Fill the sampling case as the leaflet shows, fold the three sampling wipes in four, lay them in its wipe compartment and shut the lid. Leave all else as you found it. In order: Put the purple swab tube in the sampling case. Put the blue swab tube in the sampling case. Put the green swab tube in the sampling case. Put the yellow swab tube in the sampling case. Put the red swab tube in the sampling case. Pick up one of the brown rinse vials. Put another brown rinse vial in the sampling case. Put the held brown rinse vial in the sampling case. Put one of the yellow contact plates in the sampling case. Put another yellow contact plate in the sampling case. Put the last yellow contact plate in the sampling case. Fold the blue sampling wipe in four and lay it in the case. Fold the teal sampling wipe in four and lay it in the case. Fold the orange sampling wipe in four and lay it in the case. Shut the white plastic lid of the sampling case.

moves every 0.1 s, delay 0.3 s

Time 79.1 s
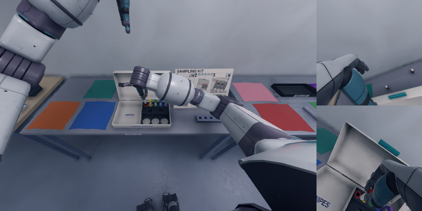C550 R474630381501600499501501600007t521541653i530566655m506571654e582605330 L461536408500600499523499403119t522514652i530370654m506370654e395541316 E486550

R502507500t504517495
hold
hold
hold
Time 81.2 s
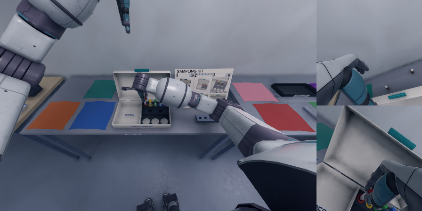C550 R474640386500600498501502600007t521541653i530567655m506571654e583607329 L461536408500600499523499403119t522514652i530370654m506370654e395541316 E486550

R500504500
R500504500
R500504500
R500504500
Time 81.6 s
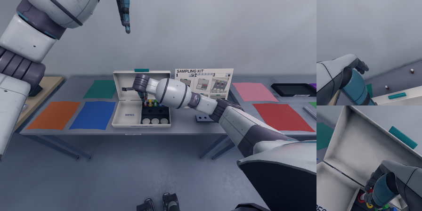C550 R474642386500600498501502600007t521541653i530567655m506571654e583608328 L461536408500600499523499403119t522514652i530370654m506370654e395541316 E486550

R500504500
R500504500
R500504500
R500505500
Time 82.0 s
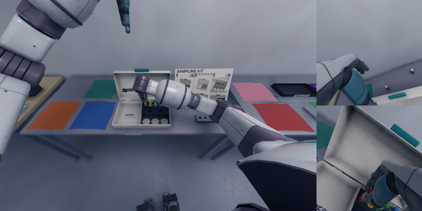C550 R474644386500600498501502600007t521541653i530567655m506571654e583609328 L461536408500600499523499403119t522514652i530370654m506370654e395541316 E486550

R500504500
R500504500
R500504500
R500505500
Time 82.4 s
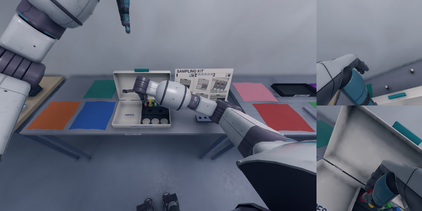C550 R474646386500600498501502600007t521541653i530567655m506571654e583609327 L461536408500600499523499403119t522514652i530370654m506370654e395541316 E486550

R500504500
R500504500
R500503500
R500500500
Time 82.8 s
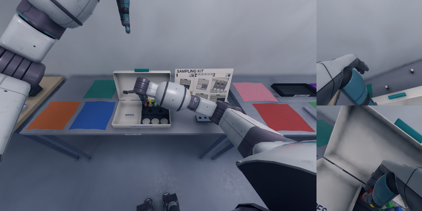C550 R474648386500600498501502600007t521541653i530567655m506571654e583610327 L461536408500600499523499403119t522514652i530370654m506370654e395541316 E486550

hold
hold
hold
hold
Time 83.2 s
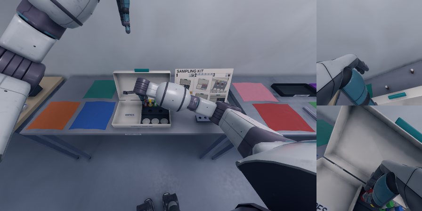C550 R474648386500600498501502600007t521541653i530566655m506571654e583610327 L461536409500600499523499403119t522514652i530370654m506370654e395541316 E486550

hold
Rt502515496i499490496m500494498
Rt501506498i500496498m500498499
Rt500499500i500501500m500501500
hold
Rt500499500m500501500
Rt500499500i500501500m500501500
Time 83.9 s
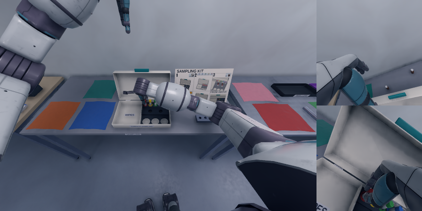C550 R474648386500600498501502600009t521541653i531567655m505572654e583610327 L461536408500600499523499403119t522514652i530370654m506370654e395541316 E486550

Rt500498500i500502500m500502500
Rt501494500i500508500m500506500
Rt501492500i499515499m501510500
Rt500495500i499512500m500507500
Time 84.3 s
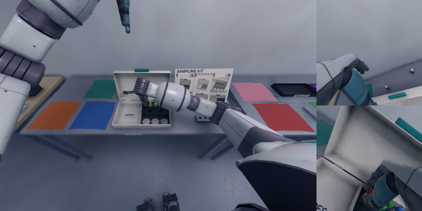C550 R474648386500600498501502600012t521539653i531569655m505574655e583610327 L461536408500600499523499403119t522514652i530370654m506370654e395541316 E486550

Rt500499500i500506500m500503500
Rt500502500i500501500
hold
hold
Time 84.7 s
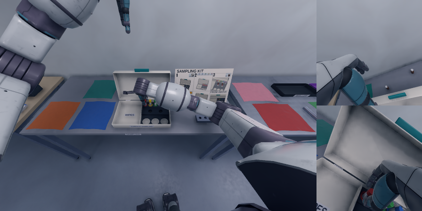C550 R474648386500600498501502600028t521533653i530582655m506582655e583610327 L461536408500600499523499403119t522514652i530370654m506370654e395541316 E486550

R500495500t500501500
R500489499
R500479499
R502470498500499500500t500498500i500502500m500502500
R508463495501496500500t500495500i500505500m500505500
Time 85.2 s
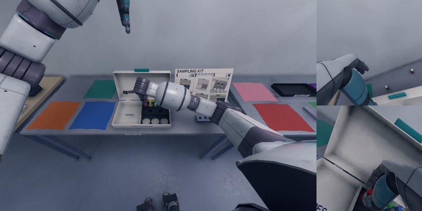C550 R474645386500600498501502600027t522534653i530581654m506581654e583610327 L461536408500600499523499403119t522514652i530370654m506370654e395541316 E486550

R515460492501492500500t500491500i500508500m500509500e520481506
R520460490500490500500t500490500i500510500m500510500e527478505
R523461489500489500500
R525462491499488499500
